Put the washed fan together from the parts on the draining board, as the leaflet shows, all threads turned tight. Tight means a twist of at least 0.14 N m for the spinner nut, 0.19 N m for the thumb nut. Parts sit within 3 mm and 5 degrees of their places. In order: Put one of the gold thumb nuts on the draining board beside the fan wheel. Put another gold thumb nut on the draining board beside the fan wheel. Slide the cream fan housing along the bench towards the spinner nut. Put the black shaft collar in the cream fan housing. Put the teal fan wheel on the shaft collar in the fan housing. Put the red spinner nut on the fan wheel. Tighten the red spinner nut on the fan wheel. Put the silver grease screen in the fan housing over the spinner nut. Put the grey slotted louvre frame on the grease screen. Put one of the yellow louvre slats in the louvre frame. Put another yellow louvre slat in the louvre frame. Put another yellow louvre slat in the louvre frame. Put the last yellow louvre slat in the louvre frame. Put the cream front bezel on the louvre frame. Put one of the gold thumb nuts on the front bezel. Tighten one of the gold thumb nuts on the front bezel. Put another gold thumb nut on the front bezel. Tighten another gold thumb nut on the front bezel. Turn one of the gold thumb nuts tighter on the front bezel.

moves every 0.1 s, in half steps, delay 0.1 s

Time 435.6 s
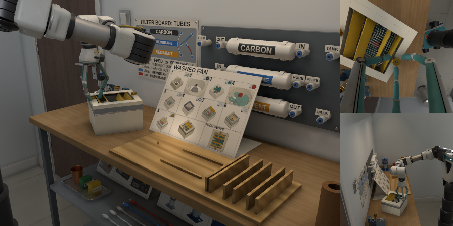C519 R419595582499600500405499469038t500474699i522513699m478513699e473534513

Rt500504499i495497499m506497499
Rt500513496i483490494m517490494
Rt500522491i472484487m528484487
R496496500t500520493i474485489m526485489
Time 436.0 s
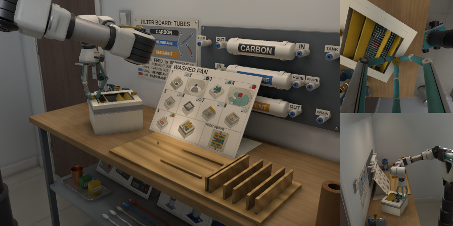C519 R419595582499600500405499469020t500484698i515508698m486508699e473534513

R496496500500506498500t500519493i474487489m526485488
R496496500500514498500i473487489m527484488
R496496500500524500500t500520493i472487488m527483487
R496496500500528500500m528483487
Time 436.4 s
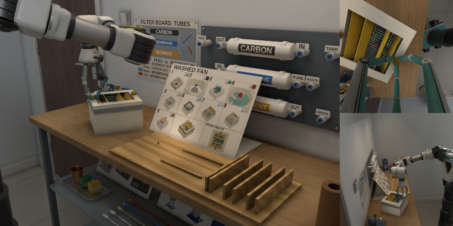C519 R419595582500600500404500474019t500485698i515506698m487509698e473534513

R496496498500530500500t500521492i470488487m527482486
R496496498500530500500t500524491i466487485m530479484
R496496498500532500500t500526490i462486483m532476482
R496496498500532500500i461488482m531475482
